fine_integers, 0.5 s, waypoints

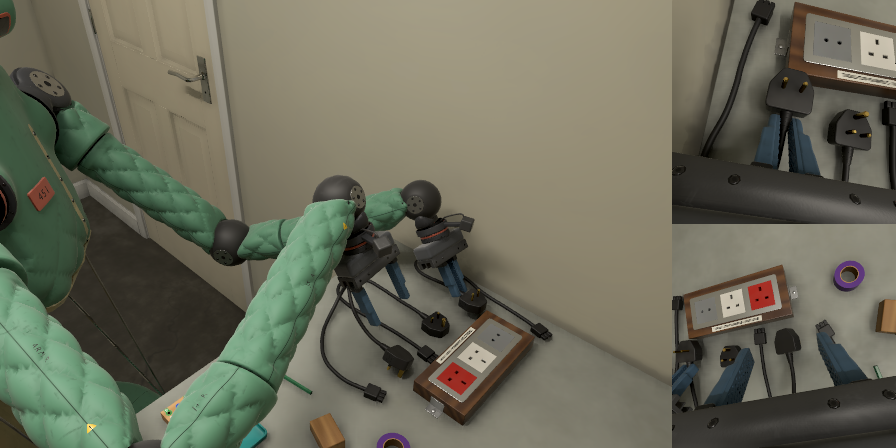R 780 -319 968, 36 -34 -87, -78 -62 -8, 71. L 972 -168 842, 32 -53 -79, -84 -55 2, 11. Camera 594 -1009 1656, 11 80 -58, 99 -14 -1
77951,-31950,96847,25991,-12885,7412,7104,97243,-16784,84221,23739,-12760,8029,1133

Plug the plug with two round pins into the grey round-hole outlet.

75001,-30391,106749,28992,-15783,10738,7104,95407,-17227,102923,22678,-9628,6264,13
